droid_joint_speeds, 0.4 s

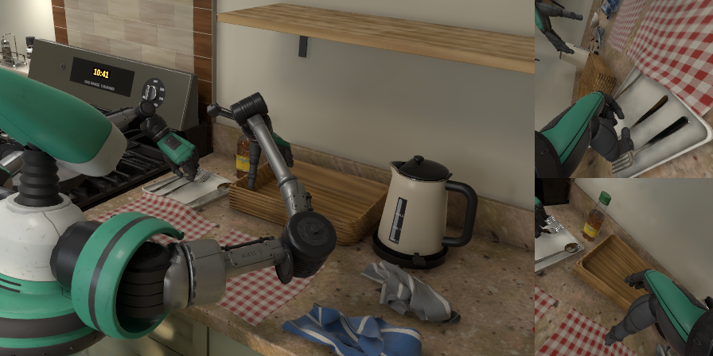R joints 95 39 -57 98 -121 97 -132, 585 -145 1076, 0 0 -100, 100 0 0, 96, tips 15 -12 123, 21 106 124, 4 106 125, -13 107 122, -28 104 102. L joints 99 30 -83 47 122 -72 -98, 689 160 947, 37 -8 -92, 21 98 0, 8, tips 17 -30 107, 18 -63 108, 6 -43 74, -9 -40 66, -21 -39 59. Torso joints 201. Base. Camera -503 -729 1638, 80 42 -42, 48 -87 4

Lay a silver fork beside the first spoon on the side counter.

[0.00, 0.00, 0.00, 0.00, 0.00, 0.00, 0.00, 0.00, 0.000, 0.000, 0.000, 0.000, 0.000, 0.000, 0.000, 0.000, 0.000, 0.000, 0.000, 0.000, 0.000, 0.000, 0.000, -0.02, -0.03, 0.01, -0.05, 0.00, 0.00, -0.03, 0.92, 0.000, 0.000, 0.000, 0.000, 0.000, 0.000, 0.000, 0.000, 0.000, 0.000, 0.000, 0.000, 0.000, 0.000, 0.000, 0.000, 0.000, 0.000, 0.000]
